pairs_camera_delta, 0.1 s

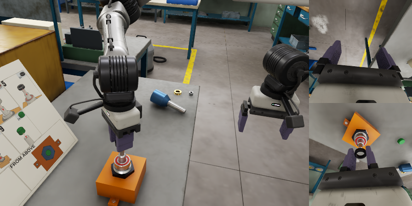R -80 88 542, -4 85 53, -53 -47 71, 29. L 277 63 581, -4 85 53, -97 -16 17, 94. Camera 1319, 4 -85 -53

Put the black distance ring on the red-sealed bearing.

R: position x=+0 y=+3 z=+2 rotation rx=-0.1 ry=+0.0 rz=+0.1 grip=-28
